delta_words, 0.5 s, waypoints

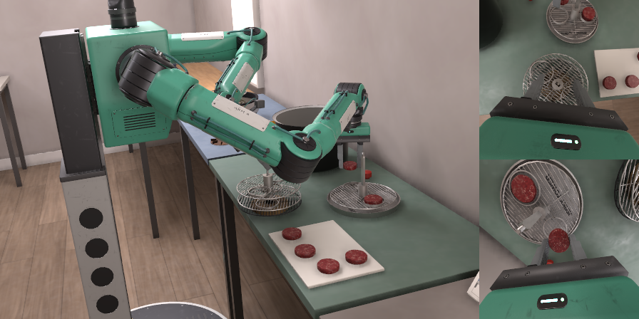R 285 572 1469, -1 100 -1, -99 -1 13, 42. L 36 530 1428, 57 82 3, 4 1 -100, 60. Base. Camera 677, -3 34 94, 100 8 0

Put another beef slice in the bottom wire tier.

R right 10 down 4 near 4 tipaway 0 close 2 L left 1 near 1 tipaway 0 B500500500
